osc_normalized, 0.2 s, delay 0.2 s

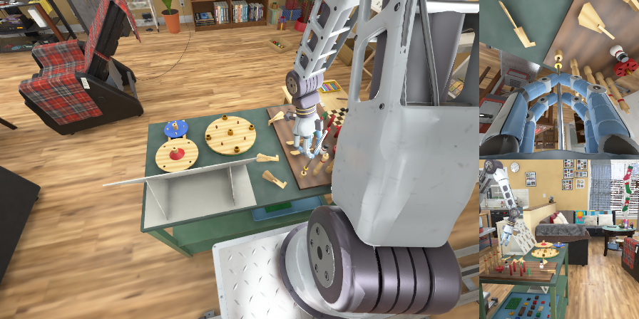R 570 -156 165, -35 -20 -92, 49 -87 0, 0, tips 18 -7 146, 18 6 146, -18 11 147, -18 -10 147. Base. Camera 230 174 703, 55 -13 -82, -22 -98 0

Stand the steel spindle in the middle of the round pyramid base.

[0.196, 0.150, 0.176, 0.001, 0.009, -0.343, 1.00, 0.000, 0.000, 0.000, 0.000, 0.000, 0.000, 0.000, 0.000, 0.000, 0.000, 0.000, 0.000, 0.000, 0.000, 0.000]
